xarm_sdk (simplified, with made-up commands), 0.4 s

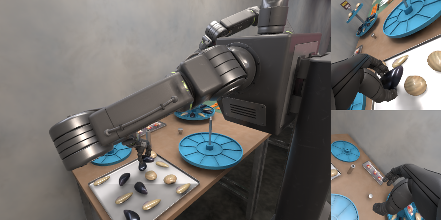R 414 -119 413, 0 0 -100, 98 17 0, 49, tips 13 9 104, 20 70 105, 5 70 105, -8 34 55, -18 33 50. L 414 201 95, 0 2 -100, -40 92 2, 32, tips 13 -15 104, 20 -58 105, 5 -61 105, -8 -34 48, -18 -34 44. Base. Camera -157 557 566, 71 -61 -35, -66 -75 -5
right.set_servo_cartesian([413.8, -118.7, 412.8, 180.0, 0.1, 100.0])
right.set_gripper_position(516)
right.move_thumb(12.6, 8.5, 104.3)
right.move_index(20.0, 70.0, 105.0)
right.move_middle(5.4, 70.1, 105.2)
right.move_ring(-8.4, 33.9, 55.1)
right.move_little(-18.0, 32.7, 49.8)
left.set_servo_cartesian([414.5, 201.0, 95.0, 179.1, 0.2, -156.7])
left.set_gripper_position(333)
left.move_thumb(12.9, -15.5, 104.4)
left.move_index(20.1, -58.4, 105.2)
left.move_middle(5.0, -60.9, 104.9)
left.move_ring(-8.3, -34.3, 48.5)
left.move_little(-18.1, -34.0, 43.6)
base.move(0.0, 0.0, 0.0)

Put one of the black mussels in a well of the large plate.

right.set_servo_cartesian([413.6, -118.8, 412.8, 179.9, 0.0, 100.0])
right.set_gripper_position(520)
right.move_thumb(12.8, 8.7, 104.2)
right.move_index(20.0, 70.2, 105.0)
right.move_middle(5.4, 70.3, 105.2)
right.move_ring(-8.4, 33.8, 55.2)
right.move_little(-17.8, 32.7, 49.9)
left.set_servo_cartesian([393.5, 75.4, 96.1, 180.0, 0.2, -141.4])
left.set_gripper_position(180)
left.move_thumb(13.7, -26.7, 102.7)
left.move_index(19.5, -52.7, 104.1)
left.move_middle(4.7, -55.2, 103.6)
left.move_ring(-8.3, -34.8, 48.0)
left.move_little(-18.1, -35.0, 42.7)
base.move(0.0, 0.1, 0.0)
